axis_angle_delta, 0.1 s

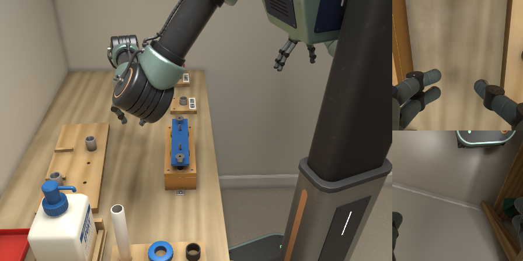R 395 -211 188, 0 0 -100, 0 100 0, 126, tips 0 -75 146, 12 74 147, -12 74 147. L 353 406 120, 0 0 -100, 37 93 0, 38, tips 0 28 146, 12 -27 146, -12 -27 147. Base. Camera -568 579 751, 74 -31 -59, -38 -93 1

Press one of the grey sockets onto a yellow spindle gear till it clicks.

right position: 0.0 0.0 0.0; rotation: -0.09 1.00 0.02 0.1; index: 0.0 0.0 0.0; middle: 0.0 0.0 0.0
left position: 1.1 5.6 -1.3; rotation: 0.19 -0.65 0.73 0.6; thumb: 0.0 0.0 0.0; index: 0.0 0.0 0.0; middle: 0.0 0.0 0.0
base: 0.0 0.0 0.0
